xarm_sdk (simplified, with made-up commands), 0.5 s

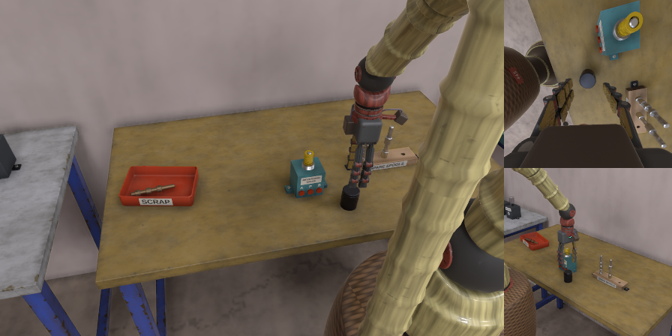R 449 -79 944, -1 1 -100, 96 -28 -1, 65. Camera -191 394 1610, 72 -22 -65, -30 -95 -2
arm.set_servo_cartesian([449.2, -78.9, 943.9, -179.3, -0.3, 73.5])
arm.set_gripper_position(419)

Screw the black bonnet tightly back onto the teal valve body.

arm.set_servo_cartesian([447.6, -79.4, 923.3, -179.2, -0.2, 80.2])
